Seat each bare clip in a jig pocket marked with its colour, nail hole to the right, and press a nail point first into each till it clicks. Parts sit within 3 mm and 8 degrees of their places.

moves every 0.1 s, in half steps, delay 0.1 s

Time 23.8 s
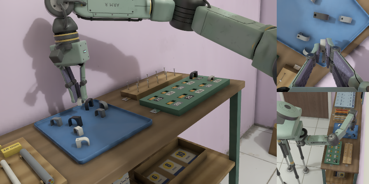C520 R454548402499600501402499521012e540503429

R621494559498528498500
R623498559498528498500
R623500561500528498500
R623502559500526498500
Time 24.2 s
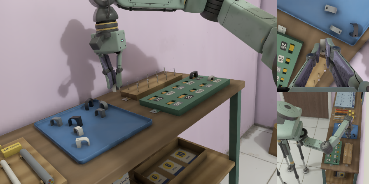C520 R481547415499600501408499540012e568502437

R625502561498528496500
R625500561498528498500
R621502559500526498500
R623506559500526498500
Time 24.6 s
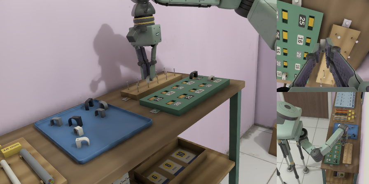C520 R508547428499600500419499558012e597504437

R617518556500526498500
R606530551500524498500
R576532536500516498500
R543524522500510498500
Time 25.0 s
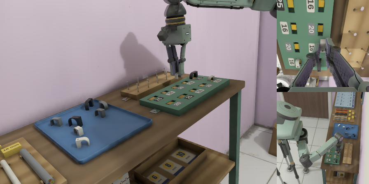C520 R530552438499600500429499571012e619510432

R515512510
R504504504
hold
hold
R500508498
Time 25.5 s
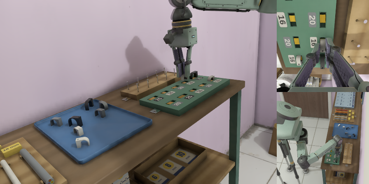C520 R532554440500600500431500572012e620510431

R500514498
R500518500e504502500
R500516500
R500510500
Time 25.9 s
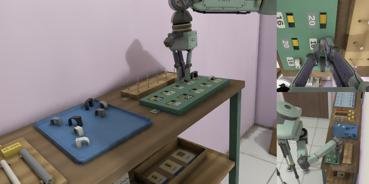C520 R532557439500600500431500572012e621511432

hold
hold
R500502500500500500516
hold
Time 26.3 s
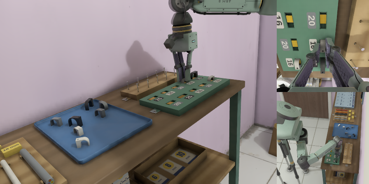C520 R532558439500600500431500572013e621511432

hold
hold
hold
hold
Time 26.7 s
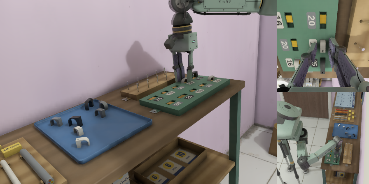C520 R532558439500600500431500572028e621511432

R500492500
R498480500
R485468492500508500500
R461456476500522500500
R433462457500536500500
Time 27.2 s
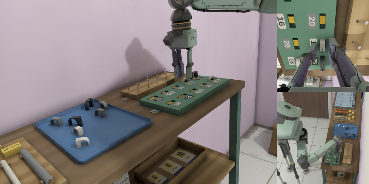C520 R530553438500600500434500575028e617506432

R409482441500550500500e413458515
R394496433500560500500e394476523
R388500428500564500500e380494527
R385500426500564502500e373498520
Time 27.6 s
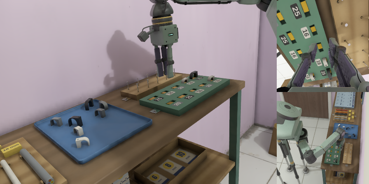C520 R509549425500600500468500595028e594500436

R387500426500564502500e372502510
R388500428500564502500e369510502
R385502426500564500500e368504488
R388506428500562502500e377498475
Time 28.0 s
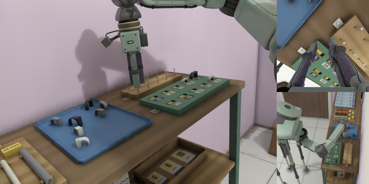C520 R484549409501600500515500599028e565501437

R396510433500560502500e384512472
R416516445500550502500e409516476
R446522466500532502500
R474518487500516502500
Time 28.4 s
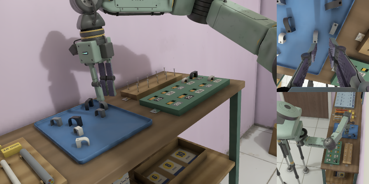C520 R464551396501600500552499586028e545502431

hold
hold
hold
R500500500
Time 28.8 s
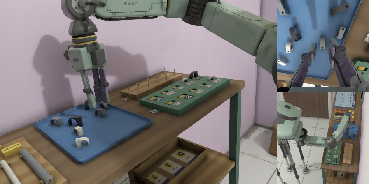C520 R462553395500600500555500583028e544503431

R500508500
R500522498
R500530498
R500528500
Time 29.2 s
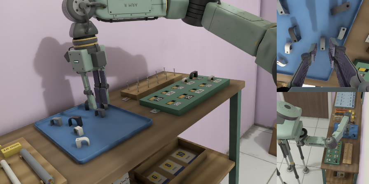C520 R462556395500600500555500583028e544504432

R502518502
R502508500
hold
hold
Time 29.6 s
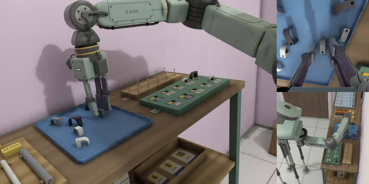C520 R462559395500600500555500583028e544505432

hold
R498500500500502500480
hold
R500500500
hold
